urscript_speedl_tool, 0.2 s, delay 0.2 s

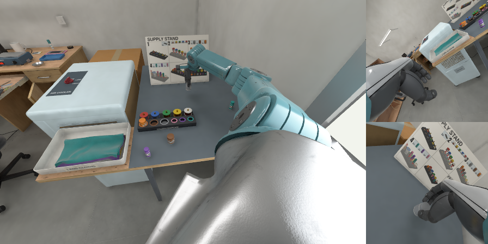R 29 425 729, 0 100 -1, -14 1 99, 24, tips 16 28 124, 22 65 124, 4 69 125. L -412 375 -89, -10 97 22, 40 25 -88, 32, tips 15 -23 124, 21 -70 125, 4 -70 125. Base. Head -59 46. Camera 523, 0 72 69, 100 0 0

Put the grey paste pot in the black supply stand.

speedl(in_tool([0.000, 0.000, 0.000, 0.00, 0.00, 0.00]), a=5) # right
rq_move(231) # right
set_thumb([-0.001, 0.006, 0.000]) # right
set_index([0.000, 0.000, 0.000]) # right
set_middle([0.000, 0.000, 0.000]) # right
speedl(in_tool([0.000, 0.000, 0.000, 0.00, 0.00, 0.00]), a=5) # left
rq_move(171) # left
set_thumb([0.000, 0.000, 0.000]) # left
set_index([0.000, 0.000, 0.000]) # left
set_middle([0.000, 0.000, 0.000]) # left
set_base([-0.046, 0.223, 0.00])
set_head([0.00, 0.00])
